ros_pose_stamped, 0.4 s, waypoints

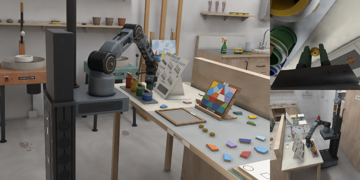R 517 298 896, -1 0 -100, 68 73 0, 25. Base. Camera -442 -1441 1426, 42 87 -27, 90 -42 5
pose: {position: {x: 0.5169, y: 0.2975, z: 0.8955}, orientation: {x: -0.364, y: -0.931, z: 0.001, w: 0.004}}
gripper: {position: 0.0246}
base: {forward: 0.0000, left: 0.0000, turn_left: 0.000}

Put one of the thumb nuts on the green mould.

pose: {position: {x: 0.4843, y: 0.2841, z: 0.9655}, orientation: {x: -0.168, y: -0.986, z: 0.003, w: 0.008}}
gripper: {position: 0.0135}
base: {forward: -0.0001, left: 0.0000, turn_left: 0.000}
